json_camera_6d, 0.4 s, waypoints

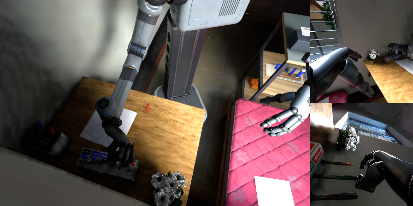R -130 217 558, -22 95 -21, 87 9 -49, 8, tips 19 29 108, 25 63 109, 6 44 74, -13 40 67. L 365 33 541, -62 34 71, 34 -70 63, 96, tips 17 13 122, 29 -106 123, 6 -107 125, -18 -107 121. Base. Camera 754, -1 -51 -86
{"right": {"position": [-0.130, 0.217, 0.558], "rotation": [0.447, 0.287, 0.847, 0.867, 0.093, -0.490], "gripper": 0.008, "thumb": [0.019, 0.029, 0.108], "index": [0.025, 0.063, 0.109], "middle": [0.006, 0.044, 0.074], "ring": [-0.013, 0.040, 0.067]}, "left": {"position": [0.365, 0.033, 0.541], "rotation": [-0.710, -0.626, -0.323, 0.336, -0.704, 0.626], "gripper": 0.096, "thumb": [0.017, 0.013, 0.122], "index": [0.029, -0.106, 0.123], "middle": [0.006, -0.107, 0.125], "ring": [-0.018, -0.107, 0.121]}, "base": [0.000, 0.000, 0.000]}

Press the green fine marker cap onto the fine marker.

{"right": {"position": [-0.128, 0.200, 0.544], "rotation": [0.488, 0.290, 0.823, 0.842, 0.092, -0.532], "gripper": 0.013, "thumb": [0.028, 0.024, 0.109], "index": [0.025, 0.063, 0.109], "middle": [0.006, 0.044, 0.074], "ring": [-0.013, 0.040, 0.067]}, "left": {"position": [0.365, 0.035, 0.541], "rotation": [-0.711, -0.625, -0.324, 0.336, -0.706, 0.623], "gripper": 0.096, "thumb": [0.017, 0.013, 0.122], "index": [0.029, -0.106, 0.124], "middle": [0.006, -0.107, 0.125], "ring": [-0.018, -0.107, 0.121]}, "base": [0.000, 0.000, 0.000]}
